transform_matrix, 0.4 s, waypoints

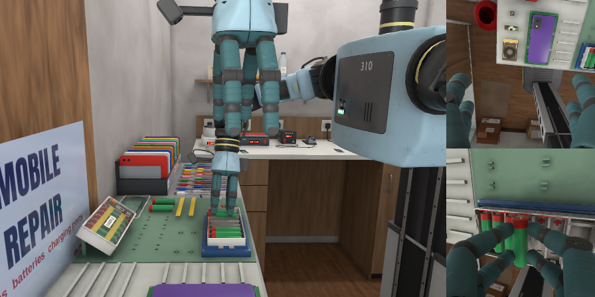R 382 -77 65, 11 31 -94, -6 -95 -32, 12, tips 19 -14 130, 19 14 131, -19 14 131, -19 -14 131. L 402 250 315, 0 0 -100, 0 -100 0, 112, tips 19 66 131, 19 -66 131, -19 -66 131, -19 66 131. Base. Camera 467 617 351, -12 -97 -20, -99 12 1
right matrix: 0.993 -0.055 0.108 0.382 -0.087 -0.946 0.313 -0.077 0.085 -0.320 -0.943 0.065; gripper: 0.012; thumb: 0.019 -0.014 0.130; index: 0.019 0.014 0.131; middle: -0.019 0.014 0.131; ring: -0.019 -0.014 0.131
left matrix: 1.000 0.000 -0.002 0.402 0.000 -1.000 0.000 0.250 -0.002 0.000 -1.000 0.315; gripper: 0.112; thumb: 0.019 0.066 0.131; index: 0.019 -0.066 0.131; middle: -0.019 -0.066 0.131; ring: -0.019 0.066 0.131
base: 0.000 0.000 0.000

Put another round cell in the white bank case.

right matrix: 0.993 -0.058 0.102 0.375 -0.088 -0.941 0.327 -0.073 0.077 -0.334 -0.939 0.057; gripper: 0.000; thumb: 0.019 -0.004 0.127; index: 0.019 -0.001 0.125; middle: -0.019 -0.002 0.124; ring: -0.019 0.001 0.124
left matrix: 1.000 0.000 -0.001 0.402 0.000 -1.000 0.000 0.250 -0.001 0.000 -1.000 0.314
